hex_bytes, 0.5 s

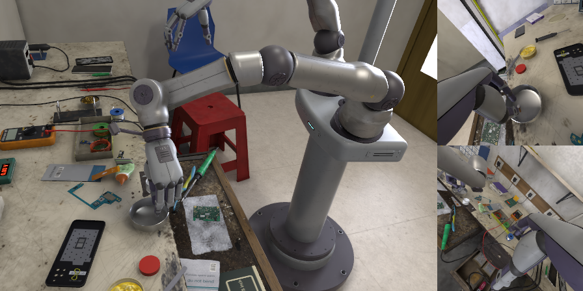R -61 353 1027, 0 100 0, -84 0 -54, 106, tips 16 -12 136, 28 115 137, 6 116 138, -18 116 134. L -98 574 554, -6 100 -4, -49 1 87, 0, tips 17 -36 137, 24 -65 138, 5 -36 99, -11 -31 88. Camera 613, 4 58 81, 100 -7 0

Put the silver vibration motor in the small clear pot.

8008008008008008000008008008008008008008008008008008008008117F88A9800800800FFF800800800800800800800800800800800800
